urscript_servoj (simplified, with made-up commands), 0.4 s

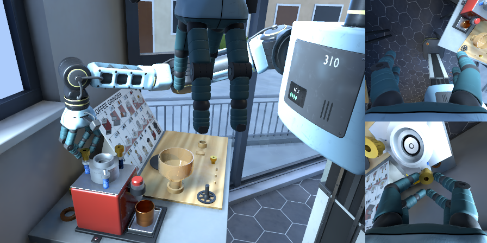R joints 65 21 -49 56 -133 98 162, 622 -236 223, 7 -8 -99, 77 64 0, 22, tips 18 -18 131, 19 20 131, -19 7 128, -19 -7 127. L joints 142 43 -109 107 -50 97 -29, 383 152 506, 0 0 -100, 0 -100 0, 112, tips 19 66 131, 19 -66 131, -19 -66 131, -19 66 131. Torso joints 785. Base. Camera 460 435 605, -17 -89 -42, -98 17 3
right: servoj([1.1301, 0.3679, -0.8515, 0.9772, -2.3270, 1.7117, 2.8250])
right: rq_move(205)
right: set_thumb([0.018, -0.018, 0.131])
right: set_index([0.019, 0.020, 0.131])
right: set_middle([-0.019, 0.007, 0.128])
right: set_ring([-0.019, -0.007, 0.127])
left: servoj([2.4790, 0.7441, -1.8985, 1.8644, -0.8649, 1.6965, -0.5148])
left: rq_move(0)
left: set_thumb([0.019, 0.066, 0.131])
left: set_index([0.019, -0.066, 0.131])
left: set_middle([-0.019, -0.066, 0.131])
left: set_ring([-0.019, 0.066, 0.131])
set_torso([0.785])
set_base([0.000, 0.000, 0.0000])

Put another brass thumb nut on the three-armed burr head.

right: servoj([1.1264, 0.3590, -0.8372, 0.9690, -2.3458, 1.7287, 2.9566])
right: rq_move(185)
right: set_thumb([0.018, -0.024, 0.131])
right: set_index([0.019, 0.023, 0.131])
right: set_middle([-0.019, 0.022, 0.131])
right: set_ring([-0.019, -0.021, 0.131])
left: servoj([2.4795, 0.7448, -1.8983, 1.8655, -0.8647, 1.6964, -0.5144])
